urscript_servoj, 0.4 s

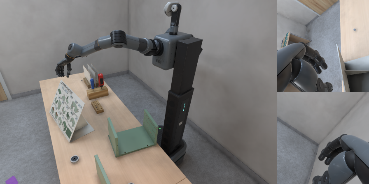R joints -2 58 5 122 34 -71 41, 550 -425 337, 17 -2 -98, 95 -27 17, 36, tips 17 20 124, 26 73 125, 6 73 124, -15 73 121. L joints 44 117 -74 94 79 -40 29, 423 737 345, -24 26 -94, -88 -47 10, 31, tips 17 -23 124, 26 -71 124, 6 -70 124, -15 -70 121. Torso joints 757. Base. Camera -786 1096 933, 63 -57 -53, -66 -75 3
servoj([-0.0409, 1.0105, 0.0869, 2.1315, 0.5883, -1.2401, 0.7229]) # right
rq_move(158) # right
set_thumb([0.017, 0.020, 0.124]) # right
set_index([0.026, 0.073, 0.125]) # right
set_middle([0.006, 0.073, 0.124]) # right
set_ring([-0.015, 0.073, 0.121]) # right
servoj([0.7726, 2.0365, -1.2939, 1.6365, 1.3704, -0.7046, 0.5034]) # left
rq_move(174) # left
set_thumb([0.017, -0.023, 0.124]) # left
set_index([0.026, -0.071, 0.124]) # left
set_middle([0.006, -0.070, 0.124]) # left
set_ring([-0.015, -0.070, 0.121]) # left
set_torso([0.757])
set_base([0.000, 0.000, 0.0000])

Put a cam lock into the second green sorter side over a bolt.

servoj([-0.0295, 1.0112, 0.0755, 2.1222, 0.5859, -1.2398, 0.7242]) # right
set_thumb([0.017, 0.021, 0.124]) # right
set_middle([0.006, 0.074, 0.124]) # right
set_ring([-0.015, 0.073, 0.120]) # right
servoj([0.7727, 2.0305, -1.2935, 1.6285, 1.3722, -0.7056, 0.4990]) # left
rq_move(173) # left
set_base([0.003, 0.000, -0.0148])
